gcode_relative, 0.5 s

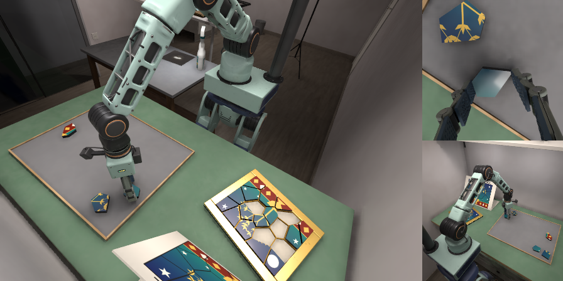R 585 -33 37, 1 0 -100, -58 -81 -1, 62. Base. Camera 754 327 628, -62 -33 -71, -56 82 11

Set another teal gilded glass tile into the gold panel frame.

G91 G1 X-7.8 Y12.0 Z27.5 A0.2 B0.2 C1.2 S55.9
